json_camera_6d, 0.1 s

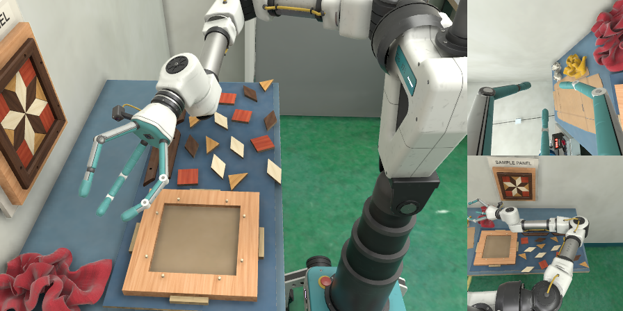R -212 82 673, -40 80 -44, 53 59 61, 71, tips 0 -42 200, 36 21 200, -36 21 200. Base. Camera 799, -2 -72 -70
{"arm": {"position": [-0.212, 0.082, 0.673], "rotation": [-0.748, -0.015, 0.664, 0.527, 0.594, 0.607], "gripper": 0.071, "thumb": [0.000, -0.042, 0.200], "index": [0.036, 0.021, 0.200], "middle": [-0.036, 0.021, 0.200]}, "base": [0.000, 0.000, 0.000]}

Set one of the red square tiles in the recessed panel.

{"arm": {"position": [-0.139, 0.069, 0.636], "rotation": [-0.984, -0.048, 0.173, 0.116, 0.566, 0.816], "gripper": 0.071, "thumb": [0.000, -0.041, 0.200], "index": [0.036, 0.021, 0.200], "middle": [-0.036, 0.021, 0.200]}, "base": [0.000, 0.000, 0.000]}
